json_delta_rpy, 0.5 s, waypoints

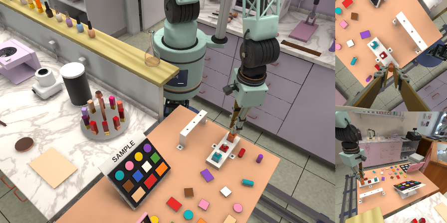R 558 282 106, 0 0 -100, -97 -24 0, 17. Base. Camera 1231 106 854, -68 -9 -72, -15 99 1

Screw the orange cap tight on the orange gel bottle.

{"arm": {"position": {"x": -0.2, "y": 0.7, "z": -3.1}, "rotation": {"roll": -0.1, "pitch": 0.1, "yaw": -45.4}, "grip": 0.08}}
